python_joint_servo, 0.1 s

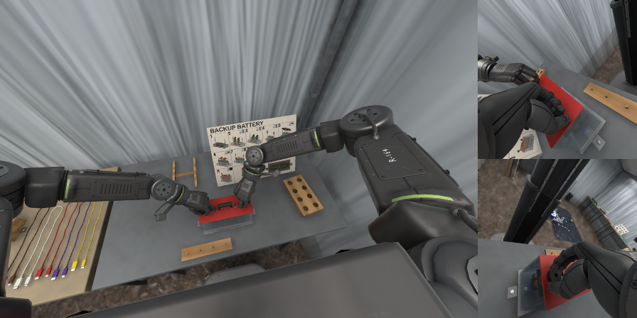R joints 81 32 -122 94 124 -52 -100, 373 -93 142, 0 -1 -100, -76 65 -1, 18, tips 9 23 104, 20 52 105, 6 54 105, -9 35 47, -18 34 43. L joints 84 38 -128 107 108 -23 -56, 365 78 140, 1 1 -100, 21 98 1, 9, tips 21 -31 103, 20 -51 105, 5 -55 105, -8 -34 48, -18 -35 43. Torso joints 871. Base. Camera 125 -14 753, 60 -12 -79, -19 -98 0
right.servo_j([1.417, 0.555, -2.127, 1.632, 2.168, -0.906, -1.751])
right.gripper.move(0.018)
right.move_thumb(0.009, 0.023, 0.104)
right.move_index(0.020, 0.052, 0.105)
right.move_middle(0.006, 0.054, 0.105)
right.move_ring(-0.009, 0.035, 0.047)
right.move_little(-0.018, 0.034, 0.043)
left.servo_j([1.458, 0.669, -2.234, 1.871, 1.877, -0.395, -0.980])
left.gripper.move(0.009)
left.move_thumb(0.021, -0.031, 0.103)
left.move_index(0.020, -0.051, 0.105)
left.move_middle(0.005, -0.055, 0.105)
left.move_ring(-0.008, -0.034, 0.048)
left.move_little(-0.018, -0.035, 0.043)
torso.move(0.871)
base.move(0.000, 0.000, 0.000)

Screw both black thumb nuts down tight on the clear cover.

right.servo_j([1.438, 0.655, -2.176, 1.752, 2.137, -0.627, -1.444])
right.gripper.move(0.002)
right.move_thumb(0.021, 0.048, 0.094)
right.move_index(0.018, 0.043, 0.101)
right.move_middle(0.005, 0.042, 0.100)
right.move_ring(-0.008, 0.036, 0.047)
left.servo_j([1.363, 0.620, -2.064, 1.719, 2.049, -0.754, -1.463])
left.gripper.move(0.000)
left.move_thumb(0.012, -0.043, 0.098)
left.move_index(0.019, -0.044, 0.102)
left.move_middle(0.005, -0.044, 0.101)
left.move_ring(-0.008, -0.035, 0.047)
left.move_little(-0.018, -0.034, 0.043)
